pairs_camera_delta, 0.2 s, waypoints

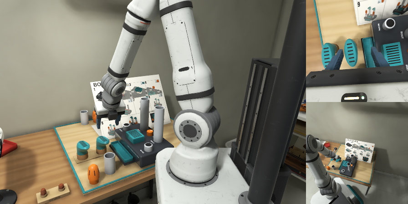R -190 92 910, -23 69 69, 89 -14 44, 69. Base. Camera 574, 3 -94 -35

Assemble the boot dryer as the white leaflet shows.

position x=-17 y=+28 z=-4 rotation rx=-0.5 ry=-4.1 rz=-1.7 | base forward=+0 left=+0 turn_left=+0.0
